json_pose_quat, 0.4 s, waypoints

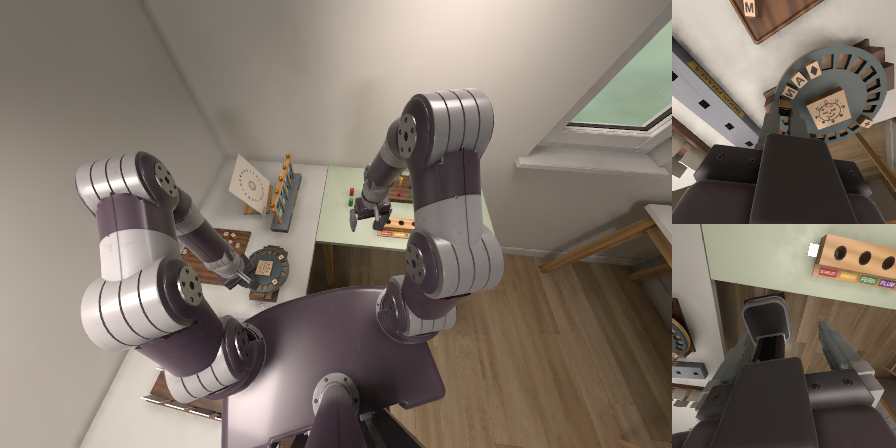R 357 -208 1008, 0 0 -100, 0 -100 0, 94. L 294 222 897, 0 0 -100, 52 -85 0, 16. Base. Camera 8 -16 1643, 50 -12 -86, -23 -97 0
{"right": {"position": [0.357, -0.208, 1.008], "rotation": [0.000, -1.000, 0.000, 0.001], "gripper": 0.094}, "left": {"position": [0.294, 0.222, 0.897], "rotation": [0.000, 0.963, 0.270, 0.000], "gripper": 0.016}, "base": [0.000, 0.000, 0.000]}

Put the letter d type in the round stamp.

{"right": {"position": [0.358, -0.208, 1.008]}, "left": {"position": [0.295, 0.222, 0.886], "rotation": [0.000, 0.963, 0.270, 0.001], "gripper": 0.000}, "base": [0.000, 0.000, -0.001]}
